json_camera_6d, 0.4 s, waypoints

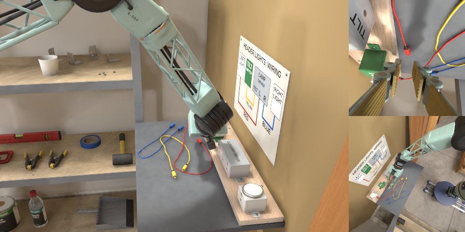R 101 62 1247, -3 19 98, -100 2 -4, 26. Camera 689, 0 -89 -46
{"arm": {"position": [0.101, 0.062, 1.247], "rotation": [0.032, 0.982, -0.187, -0.999, 0.025, -0.039], "gripper": 0.026}}

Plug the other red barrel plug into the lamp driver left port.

{"arm": {"position": [0.102, 0.090, 1.268], "rotation": [0.032, 0.982, -0.186, -0.999, 0.025, -0.040], "gripper": 0.019}}
